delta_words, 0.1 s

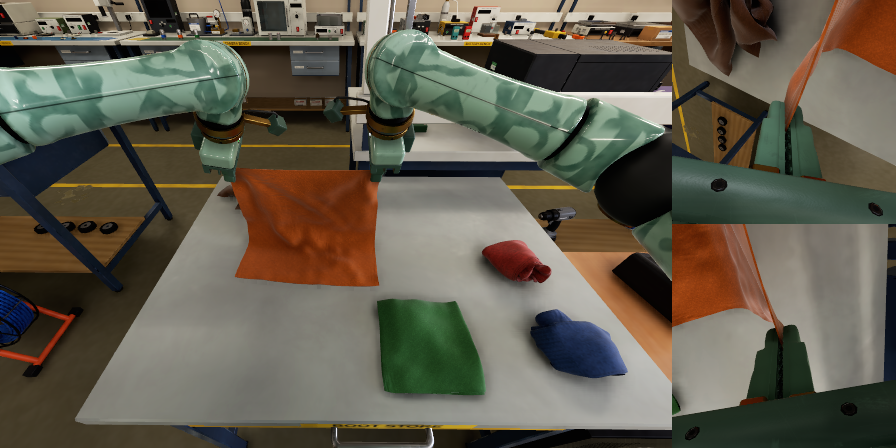R 79 273 435, 0 94 35, 0 -35 94, 2. L -210 275 438, -26 90 35, 0 36 -93, 2. Base. Head 0 43. Camera 1268, 0 68 73, 100 0 0

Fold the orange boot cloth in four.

R down 17 away 14 tipaway 1 close 2 L down 18 away 14 tipaway 1 cw 1 tipright 1 close 2 B500500500
